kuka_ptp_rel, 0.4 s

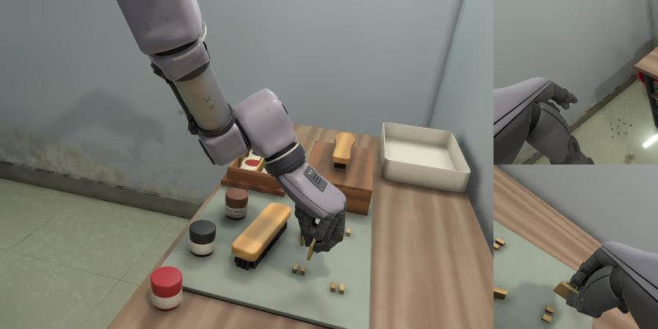R joints -45 30 81 -19 -47 125, 63 -578 84, 0 0 -100, -1 -100 0, 0, tips 14 40 124, 21 54 125, 5 54 125, -12 41 58, -27 38 53. L joints 29 -17 56 158 50 -168, 623 -12 218, 0 0 -100, -100 0 0, 96, tips 15 12 123, 26 -105 124, 5 -106 125, -16 -106 122, -40 -102 103. Torso joints 739. Base. Camera -520 -649 479, 86 29 -42, 35 -93 7

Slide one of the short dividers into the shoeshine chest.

R: PTP_REL {A1 0.19, A2 -0.11, A3 0.56, A4 -0.51, A5 0.07, A6 -1.15}
R: GRIP(0.2)
R: SET_ring({ring_x -0.1, ring_y 0.9, ring_z -1.6})
R: SET_little({little_x -0.1, little_y 0.9, little_z -1.5})
L: PTP_REL {A1 0.04, A2 0.01, A3 -0.05, A4 0.00, A5 -0.02, A6 0.01}
